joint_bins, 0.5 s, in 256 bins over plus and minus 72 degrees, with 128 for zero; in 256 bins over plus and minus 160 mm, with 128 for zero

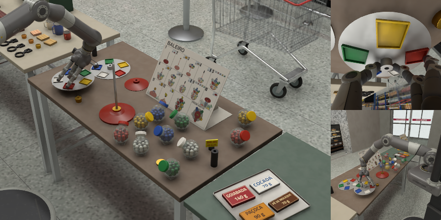R joints -26 70 -2 67 9 74 122, 565 358 76, -40 27 -87, -70 -71 10, 27, tips 0 -24 176, 30 104 172, 0 27 178, -30 105 171. Torso joints 892. Base. Camera 165 -2018 1493, 30 76 -58, 93 -38 -1

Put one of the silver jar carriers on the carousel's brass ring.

137 104 123 144 127 137 127 20 128 134 125 128 125 129 128 120 123 128 122 130 128 128 128 128
